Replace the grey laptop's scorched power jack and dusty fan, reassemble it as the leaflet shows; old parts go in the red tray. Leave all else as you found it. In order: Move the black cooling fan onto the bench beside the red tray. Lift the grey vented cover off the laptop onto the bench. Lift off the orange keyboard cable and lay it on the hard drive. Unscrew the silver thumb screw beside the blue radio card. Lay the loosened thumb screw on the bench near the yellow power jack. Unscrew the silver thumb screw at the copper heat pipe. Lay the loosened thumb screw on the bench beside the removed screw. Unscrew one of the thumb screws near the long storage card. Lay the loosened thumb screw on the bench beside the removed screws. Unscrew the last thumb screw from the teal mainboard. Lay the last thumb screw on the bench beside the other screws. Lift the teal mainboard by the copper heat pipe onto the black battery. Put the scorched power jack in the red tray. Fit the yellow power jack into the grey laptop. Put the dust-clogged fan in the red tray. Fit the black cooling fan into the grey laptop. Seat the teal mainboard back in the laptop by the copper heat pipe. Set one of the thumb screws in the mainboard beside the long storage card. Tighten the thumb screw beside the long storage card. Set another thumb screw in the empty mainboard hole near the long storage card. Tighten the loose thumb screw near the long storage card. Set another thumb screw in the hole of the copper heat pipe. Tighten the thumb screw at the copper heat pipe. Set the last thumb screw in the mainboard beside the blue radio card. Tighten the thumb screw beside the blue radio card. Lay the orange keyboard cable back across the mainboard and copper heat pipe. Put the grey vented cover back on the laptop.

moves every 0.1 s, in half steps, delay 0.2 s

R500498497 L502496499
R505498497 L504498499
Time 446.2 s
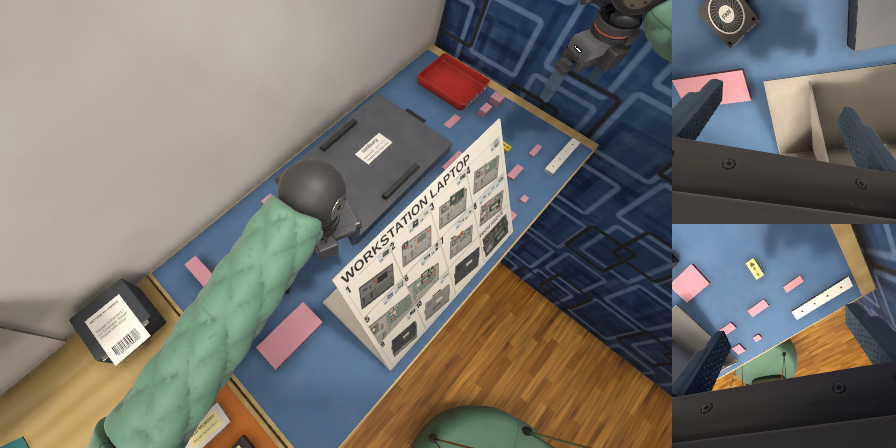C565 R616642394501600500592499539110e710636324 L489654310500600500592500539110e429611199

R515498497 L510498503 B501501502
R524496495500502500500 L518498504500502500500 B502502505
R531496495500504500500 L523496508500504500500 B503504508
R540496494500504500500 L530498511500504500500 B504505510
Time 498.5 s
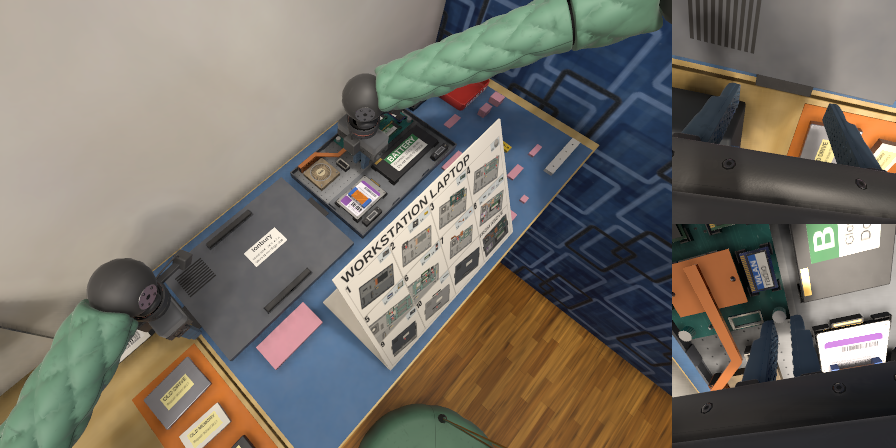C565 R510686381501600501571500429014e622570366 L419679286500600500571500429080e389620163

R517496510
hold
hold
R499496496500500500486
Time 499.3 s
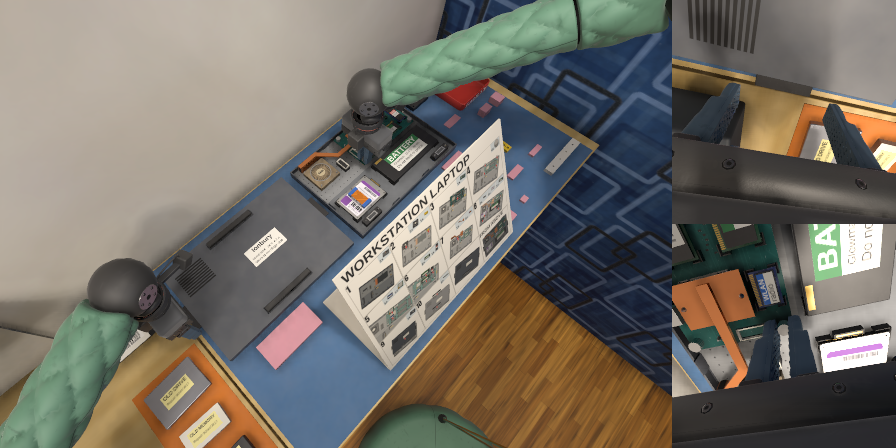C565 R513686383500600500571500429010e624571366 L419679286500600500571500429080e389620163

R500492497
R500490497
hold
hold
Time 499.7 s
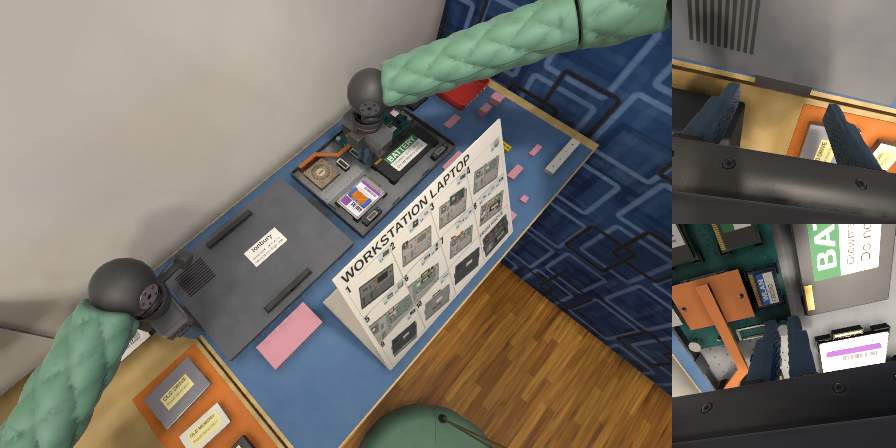C565 R513685383500600500571500429009e624570366 L419679286499600500571500429080e389620163

hold
R500488497e481496504
R503476498
R519456499
R544446500
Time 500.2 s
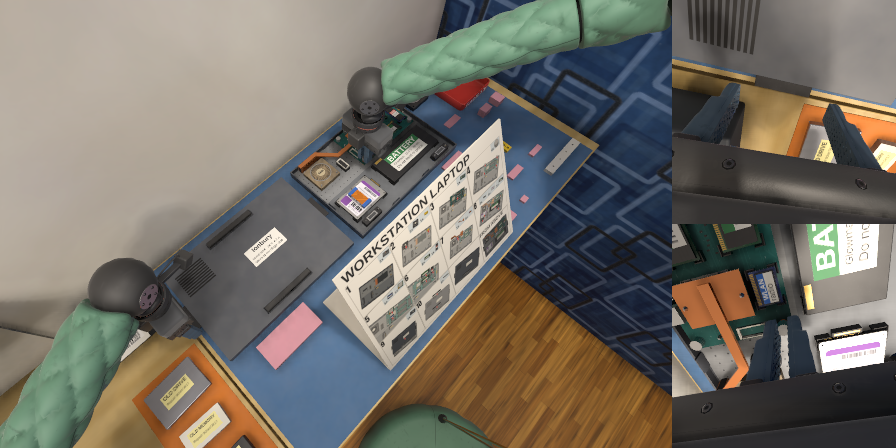C565 R513685383500600500571500429009e624569366 L419679286499600500571500429080e389620163

R576460503
R600482505e576496480
R610496505e577500474
R607498505e575506471
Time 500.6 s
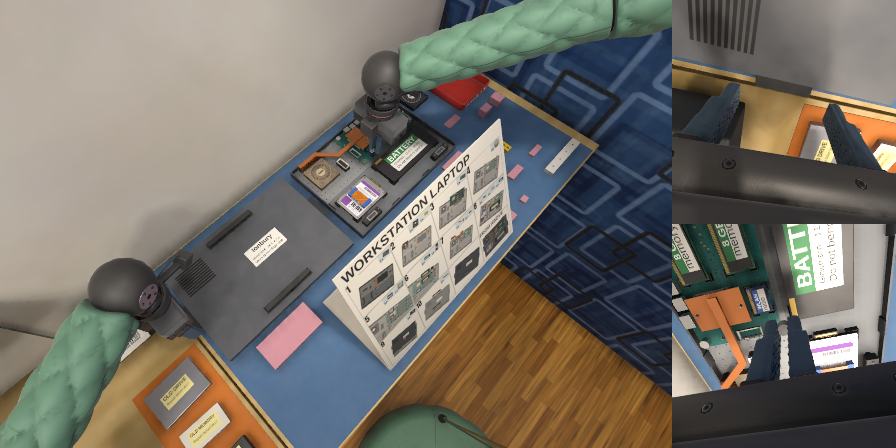C565 R522676384500600500571500429009e636567363 L419679286500600500571500429080e389620163

R606498508e577506467
R608496506
R607494505
R608496504
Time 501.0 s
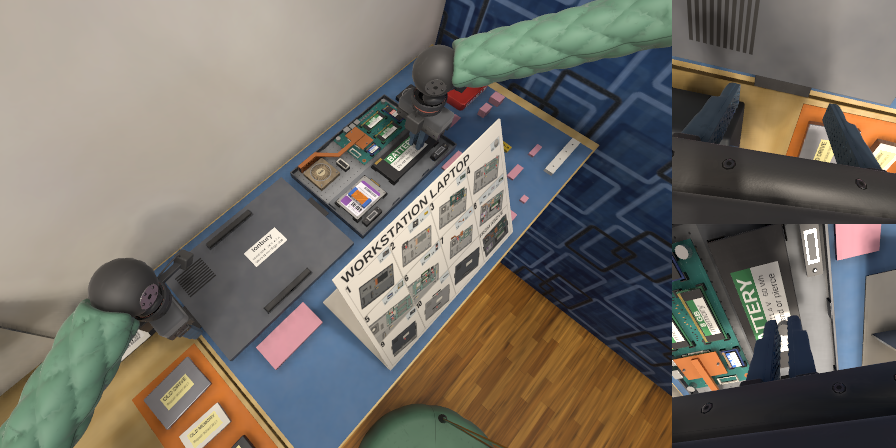C565 R546676386500600500571500429009e657567355 L419679286499600500571500429080e389620163

R610498505
R610498505
R608496506
R607496505
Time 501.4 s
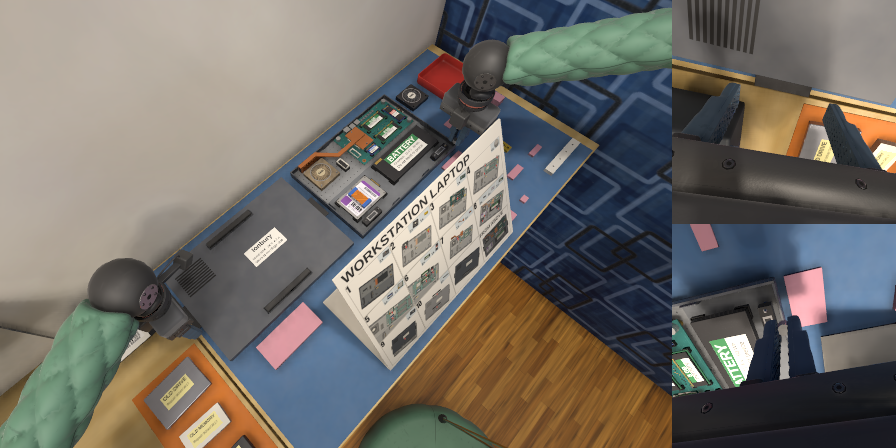C565 R567676388500600500571500429009e677569344 L419679286500600500571500429080e389620163

R607496505
R607496505e554508444
R607496505e549516445
R610498505e548510446
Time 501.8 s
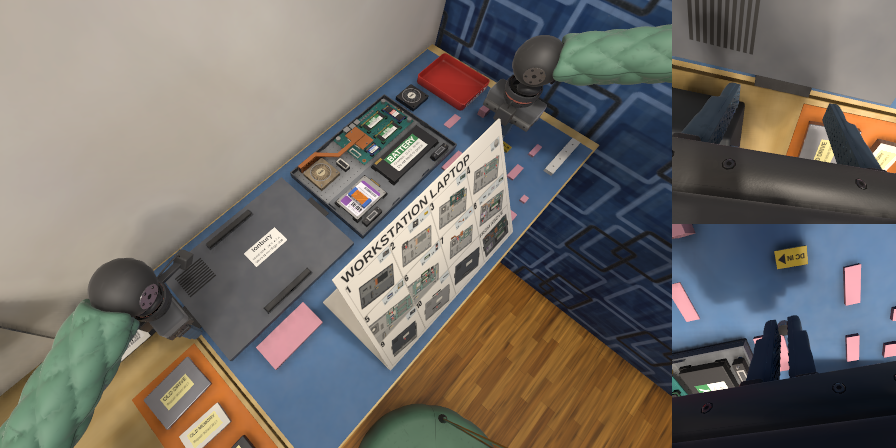C565 R591676390500600500571500429009e693570330 L419679286499600500571500429080e389620163

R611498507e542504448
R612496506e539508448
R610494505
R604500504
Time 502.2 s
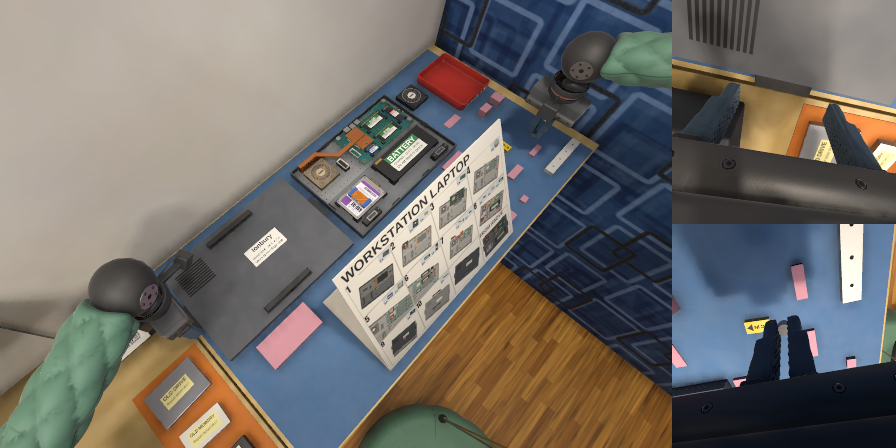C565 R614676392500600500571500429009e706573315 L419679286499600500571500429080e389620163

R587512504
R567524504
R541540503502502499500e494502509
R522548499e488508518
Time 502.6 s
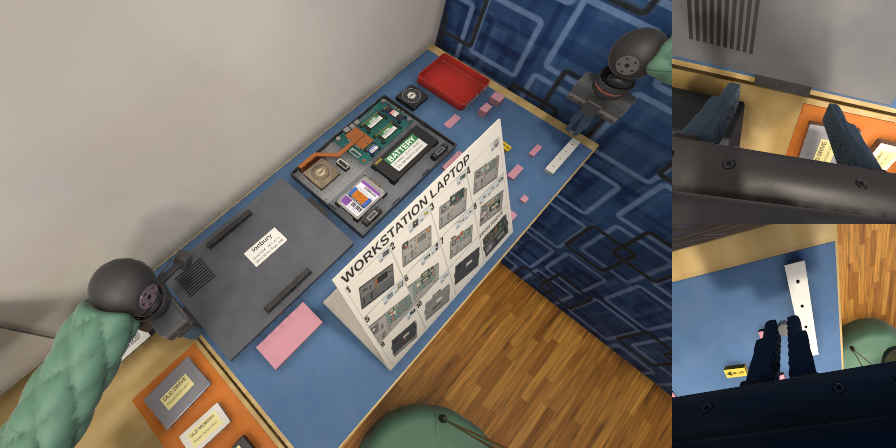C565 R639677394500600500571500429009e714574304 L419679286499600500571500429080e389620163

R506530498e486504522
hold
hold
R501496494
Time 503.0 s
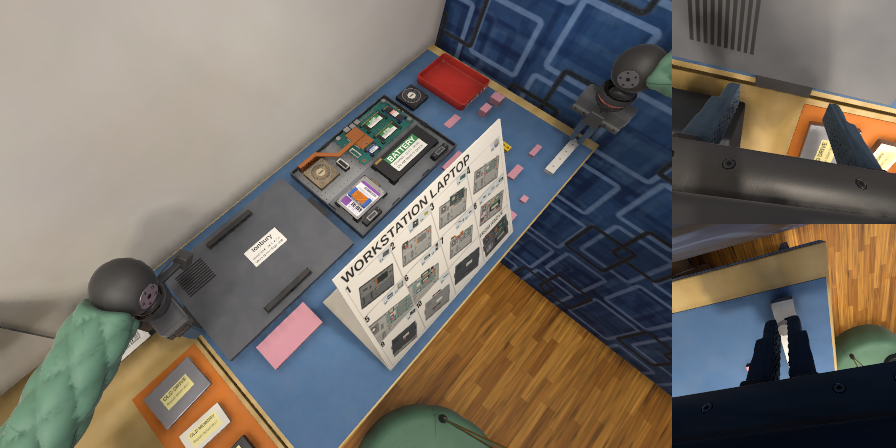C565 R645686395500600500570500429009e714575304 L419679286500600500571500429080e389620163

hold
R501498494
R501502494
R501506494
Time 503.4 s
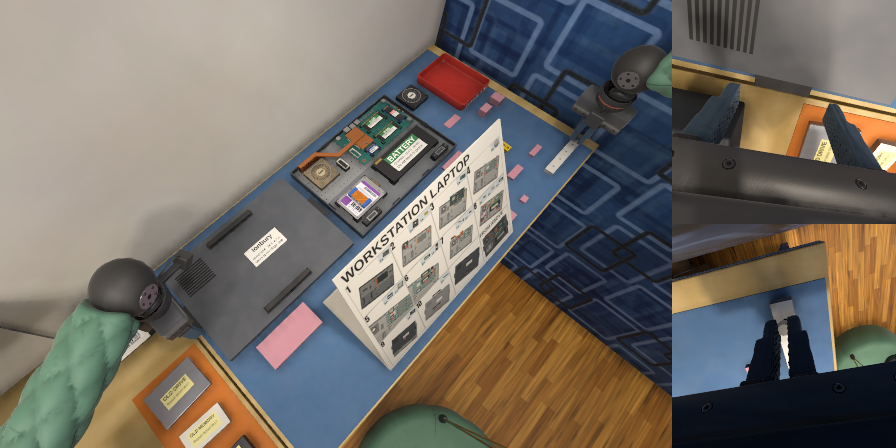C565 R645686395500600500570500429009e714575304 L419679286499600500571500429080e389620163

R499508496
R500508497
R500508497
hold
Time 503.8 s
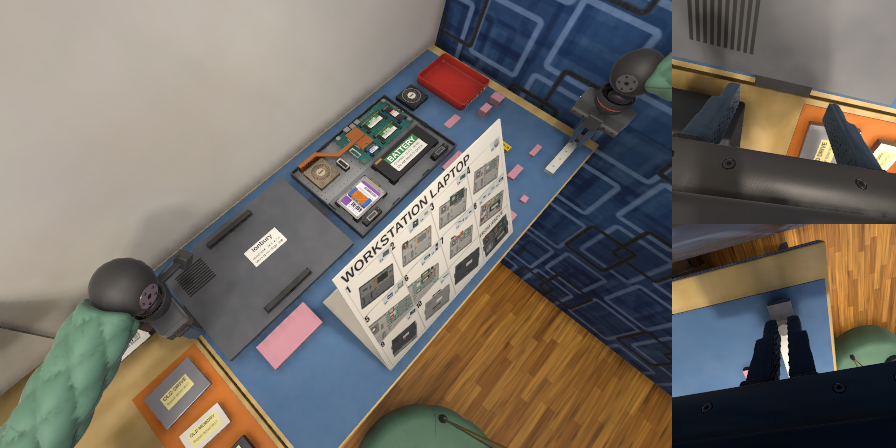C565 R645688394500600500570500429009e714574304 L419679286499600500571500429080e389620163

hold
hold
hold
R499496498500498500510
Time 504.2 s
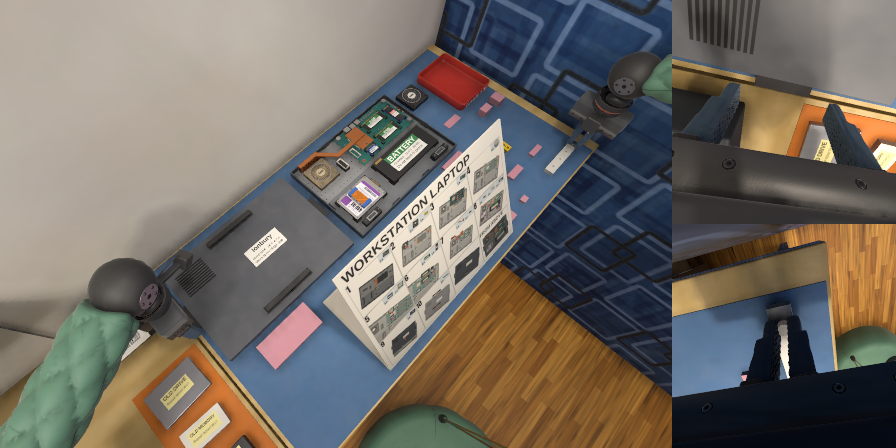C565 R645690394501600500570500429009e713574305 L419679286499600500571500429080e389620163

hold
hold
hold
hold
hold
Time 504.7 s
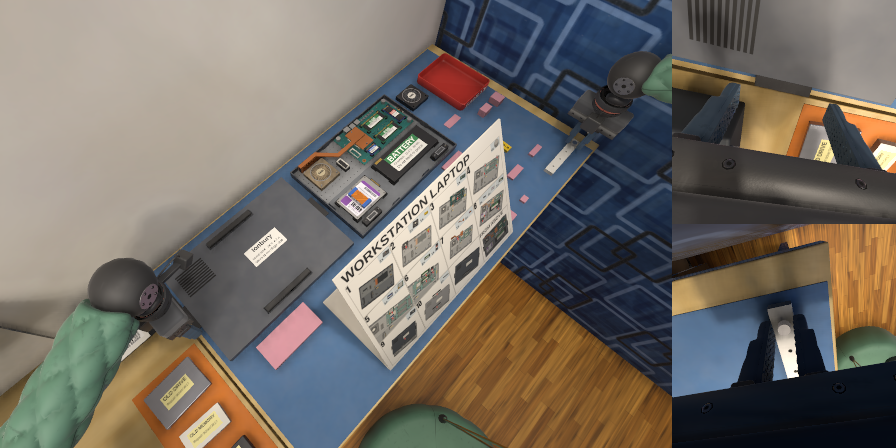C565 R645690394500600500571500429019e713574305 L419679286499600500571500429080e389620163

R500494497
R500492497
R499490496
R499486496
R493468497
R482442498
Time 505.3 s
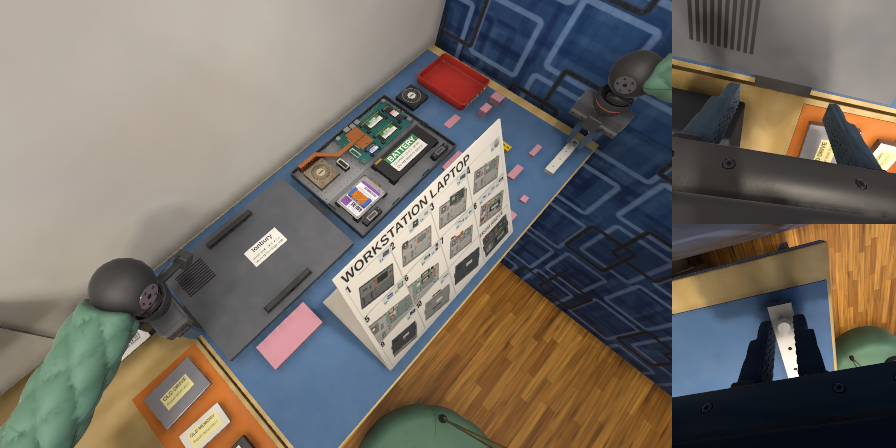C565 R645689394500600500571500429019e713574305 L419679286499600500571500429080e389620163

R458436500500502500500e492500513
R428458500500504500500e475502540
R404478503500506500500e459498563
R392492504e449494576
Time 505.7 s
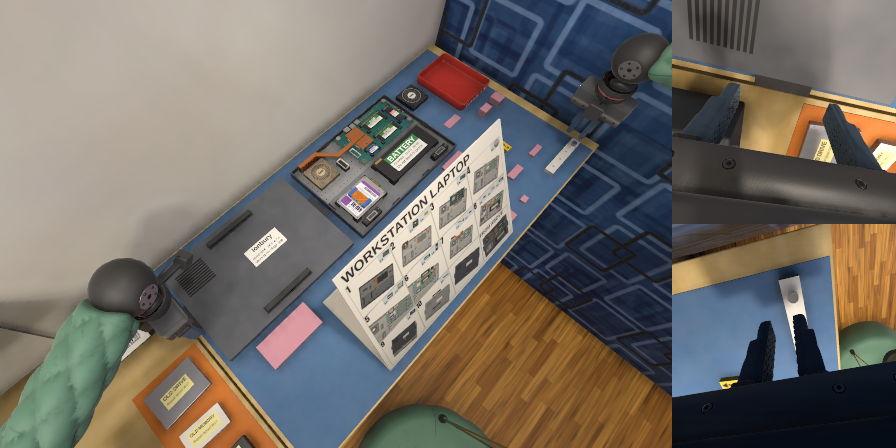C565 R639678395500600500570500429019e714574304 L419679286499600500571500429080e389620163

R389496503498504501500
R392496501498506501500
R391496499501506502500
R394496500
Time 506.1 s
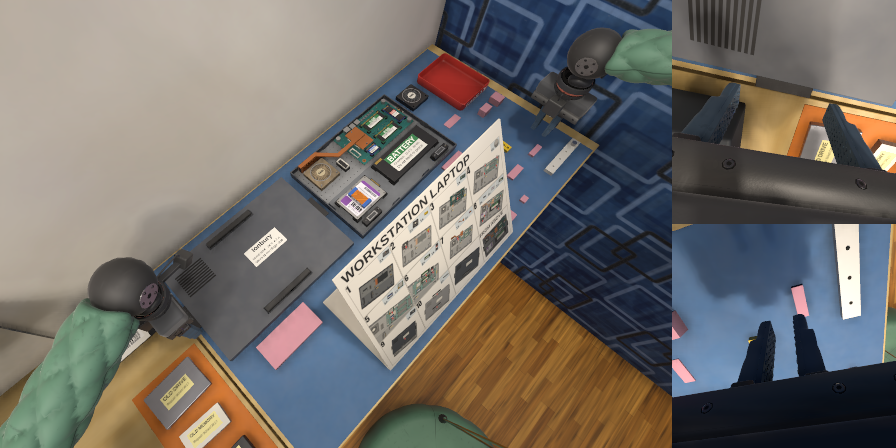C565 R615677396500600500567499426019e705573316 L419679286500600500571500429080e389620163

R391494502500504500500
R392496504500506500500
R391496502
R392496501500504500500
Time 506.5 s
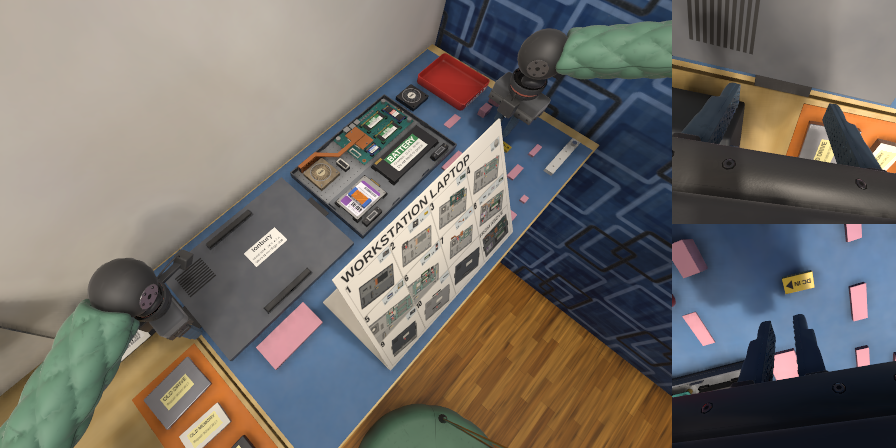C565 R592677396500600500564500424019e691570332 L419679286499600500571500429080e389620163

R391496502500504500500e402488573
R391496502501504502500e398486571
R391494502501506502500
R391494502
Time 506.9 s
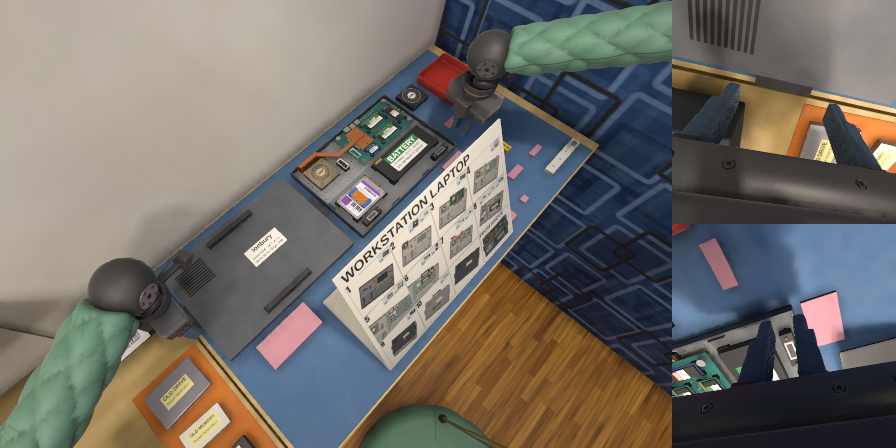C565 R571678397501600500562499422019e674569346 L419679286499600500571500429080e389619163

R392494501500504500500
R394498500500504500500
R392496501501506502500e386498547
R392494504e384496541
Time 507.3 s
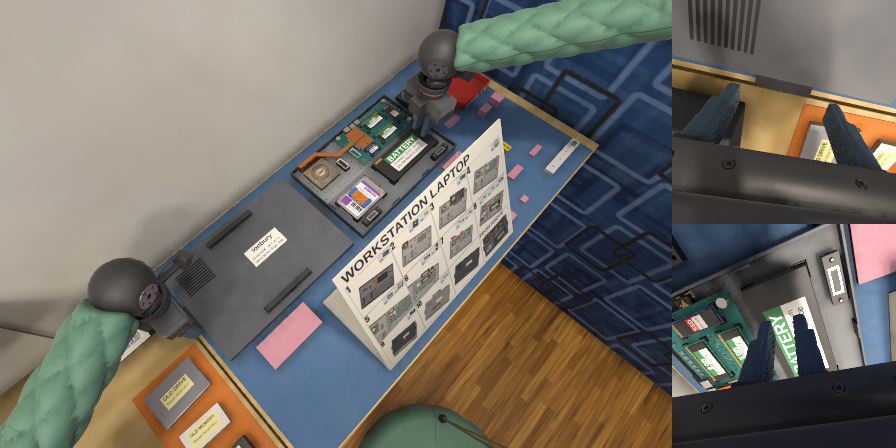C565 R544677397500600500559500419019e654567357 L419679286499600500571500429080e389620163

R391494502500504500500e382500538
R395496501500506500500e384506531
R391496502
R391496502501504502500
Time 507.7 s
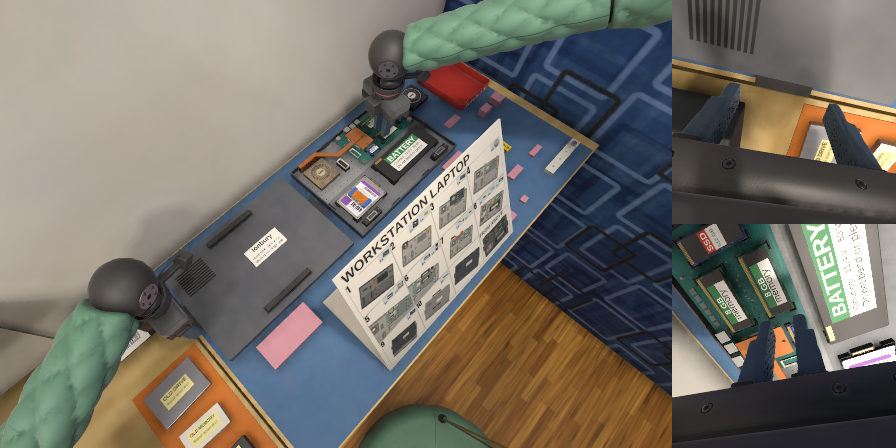C565 R520677398500600499556499417019e632566364 L419679286499600500571500429080e389620163

R410508501500504500500
R441524500
R472528498503502500500
R492512499
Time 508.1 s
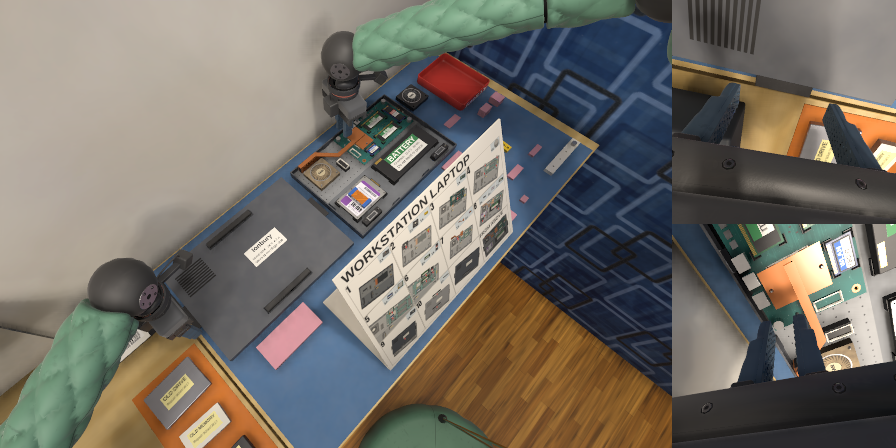C565 R499679399500600499554499416019e611567368 L419679286500600500571500429080e389620163

R499498496501500502500
hold
R500496497
R499500498
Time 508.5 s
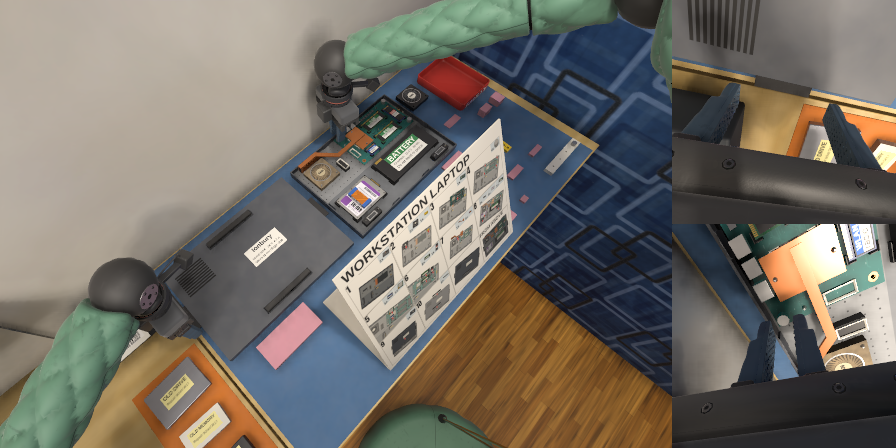C565 R497682399500600500553500415019e607570368 L419679286499600500571500429080e389620163

R499508498e470508502
R500512497
R502512496
R502508496
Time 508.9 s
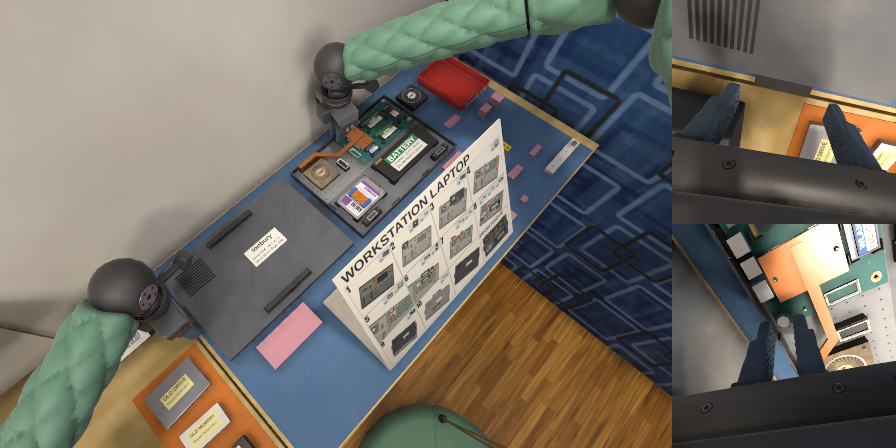C565 R496684399500600500553500415019e606570368 L419679286499600500571500429080e389620163

R500502497
R500498497
hold
R500496497500500500481
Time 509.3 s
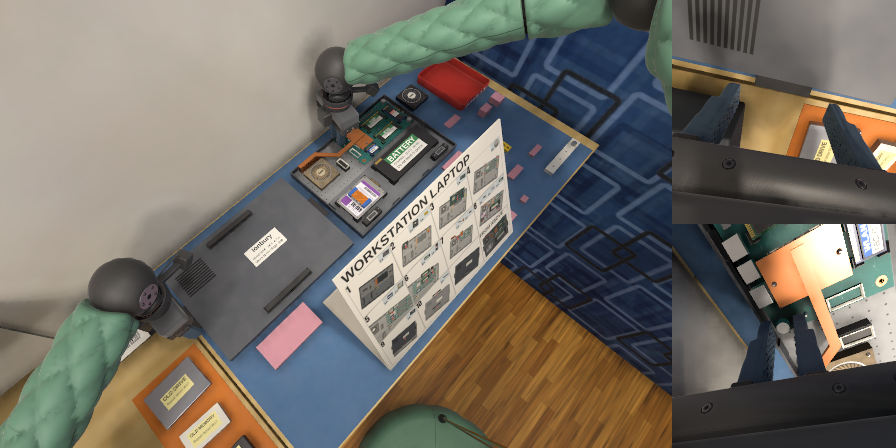C565 R497686399500600500553500415019e605571368 L419679286499600500571500429080e389620163

hold
hold
hold
R502496496500474500500
R502496496500430500500
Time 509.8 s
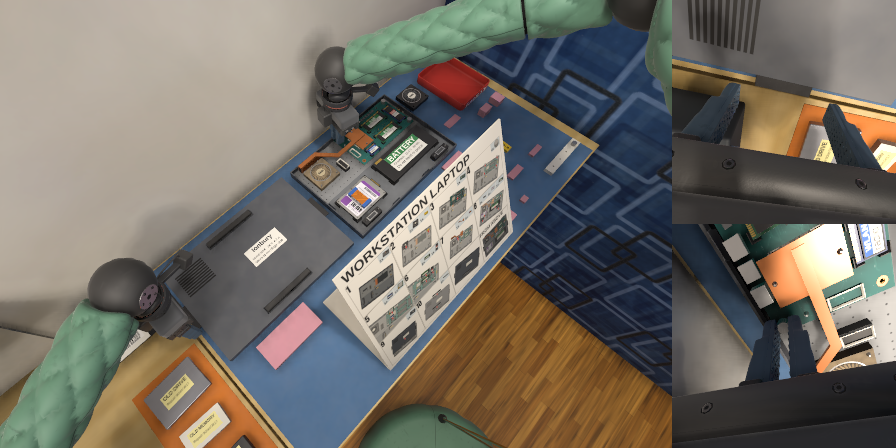C565 R496686399500600500553500415010e605571368 L419679286499600500571500429080e389620163

R500496497500400500500e478508501
R500496497500388500500
R500496497500412500500
R500496497500458500500
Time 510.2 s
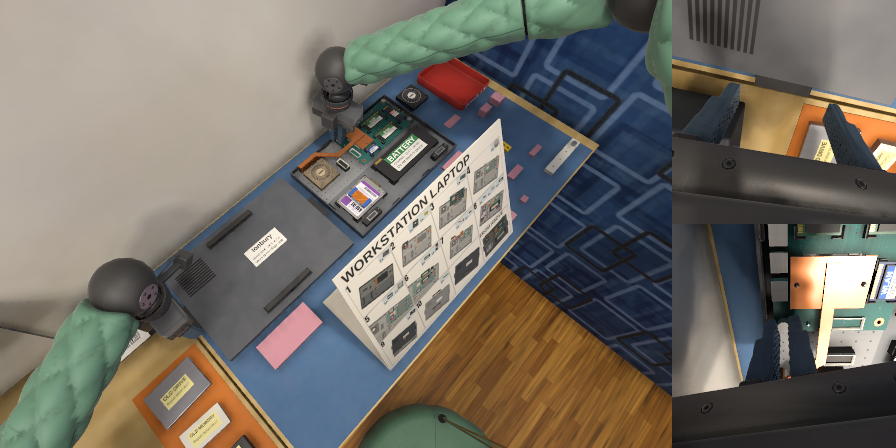C565 R497686399500600500590500455010e606571368 L419679286499600500571500429080e389620163

R500496497500490500510
R500496497500498500504
hold
hold
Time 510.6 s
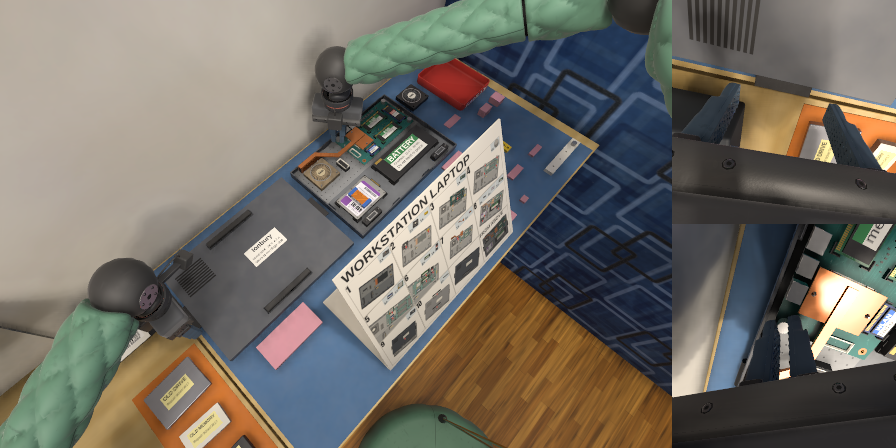C565 R497686399500600500599500483012e606572368 L419679286499600500571500429080e389620163

hold
hold
R500496497502526499500e474504501
R500496497502570499500
R498496497500582500500e478508501
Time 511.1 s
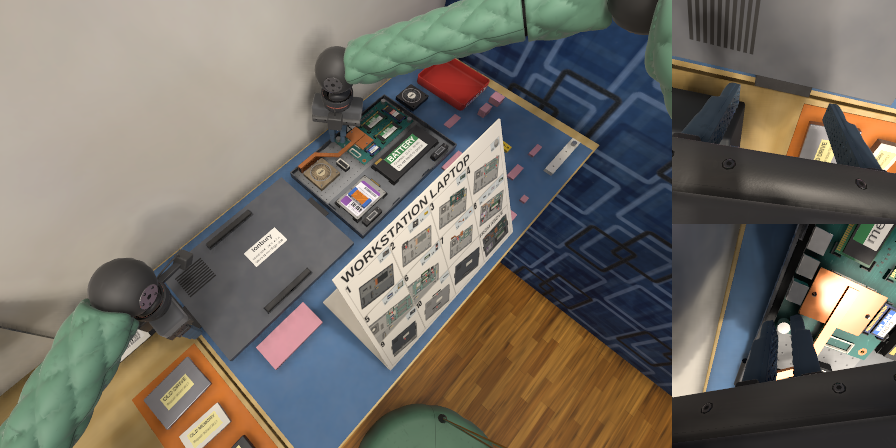C565 R497686399500600499599500484014e606572368 L419679286499600500571500429080e389620163

R500498497500556500500
R497494490500534500500
R494496477500526500500
R488496479500520500500
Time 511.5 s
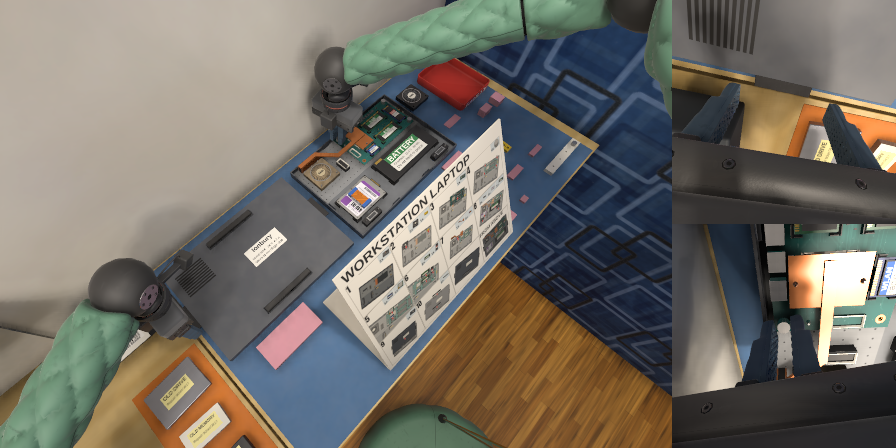C565 R496686399500600500582500443014e605571368 L419679286499600500571500429080e389620163

R485498493
R497496512e467510502
R516496526e481508501
R526496523
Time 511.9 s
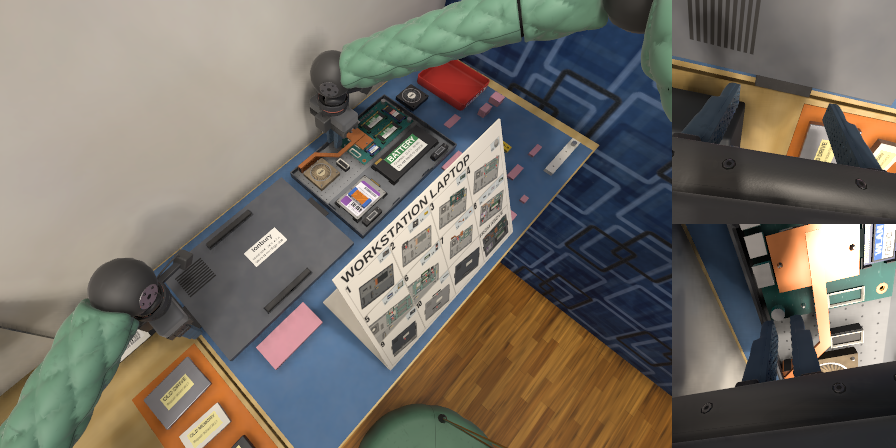C565 R494686397500600500571500429014e604572368 L419679286499600500571500429080e389620163

R525496507
R508496484
R485496469
R475496469
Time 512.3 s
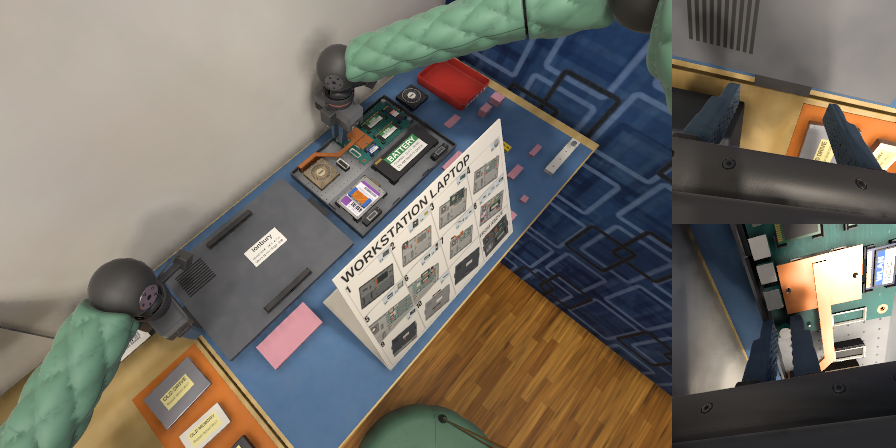C565 R498686400500600499571500430014e606571368 L419679286499600500571500429080e389620163

R478496486
R494494509
R516496526e481510501
R528498522e497504500
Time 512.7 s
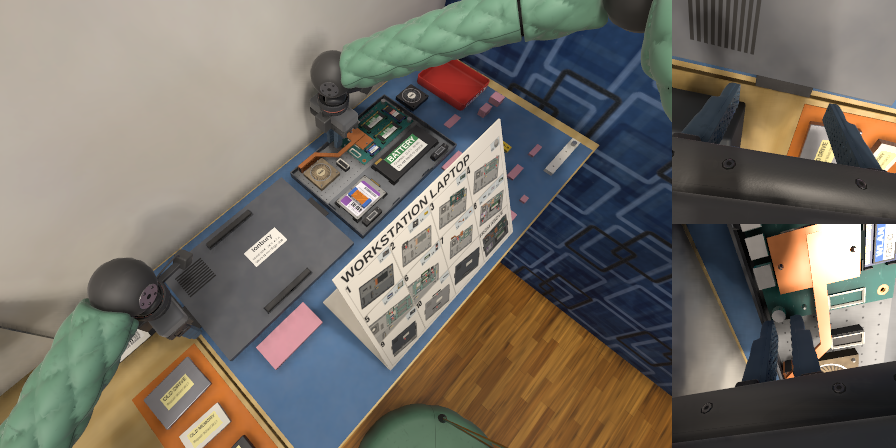C565 R494686397500600500571500430014e604571368 L419679286500600500571500429080e389620163

R523498508
R507498485
R485496469
R475496469
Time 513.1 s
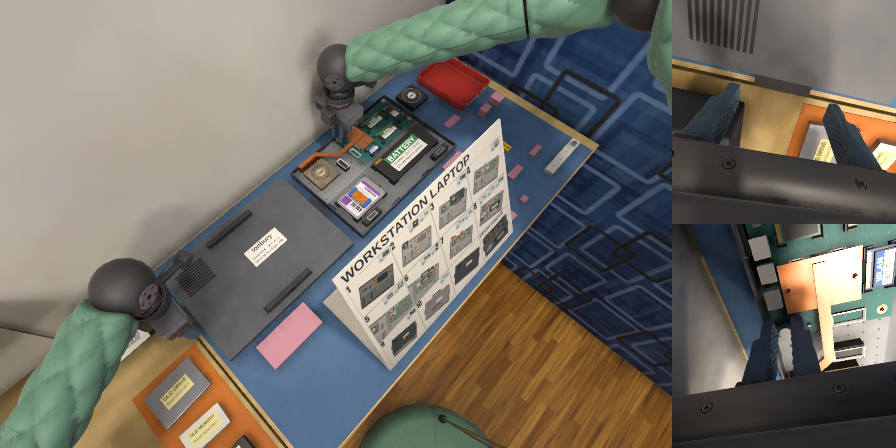C565 R498686400500600499571500430014e606571368 L419679286499600500571500429080e389620163

R477496485
R494494509
R517496524
R528498522e497504500
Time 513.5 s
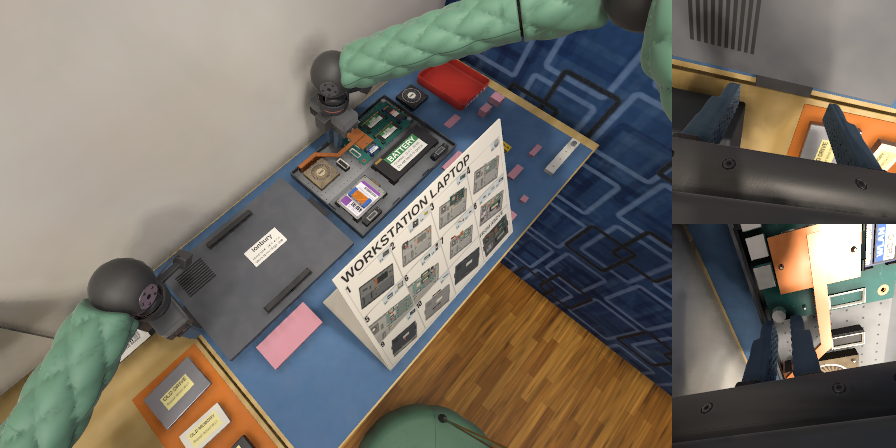C565 R494686397500600500571500430014e604571368 L419679286500600500571500429080e389620163

R523498508
R507496485
R485496469
R475496469
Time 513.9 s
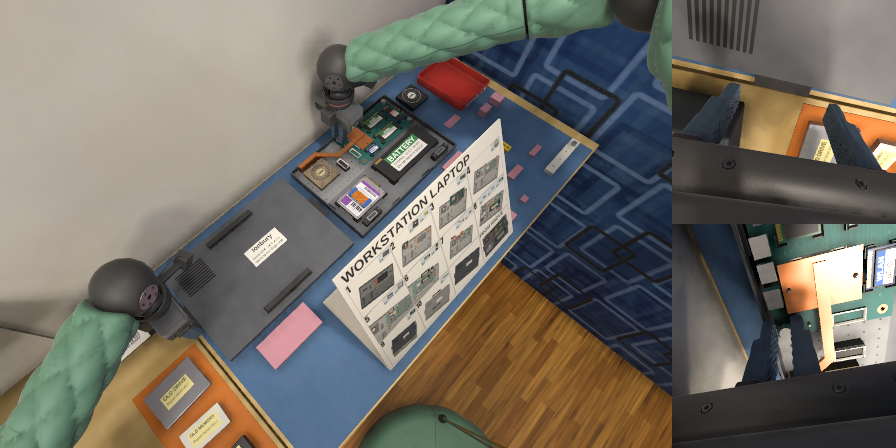C565 R498686400500600499571500430014e606571368 L419679286499600500571500429080e389620163

R477494485
R494494509
R517496524
R526500526
